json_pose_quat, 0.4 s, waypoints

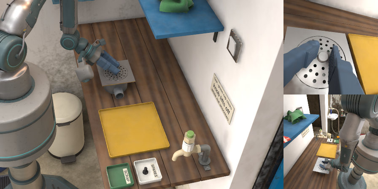R 494 104 926, 67 -44 -59, -48 -87 10, 24. Camera -36 -1185 2176, 33 63 -71, 91 -42 5
{"arm": {"position": [0.494, 0.104, 0.926], "rotation": [0.155, 0.871, -0.198, 0.422], "gripper": 0.024}}

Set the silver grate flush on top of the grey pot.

{"arm": {"position": [0.485, 0.110, 0.965], "rotation": [0.156, 0.871, -0.197, 0.422], "gripper": 0.064}}
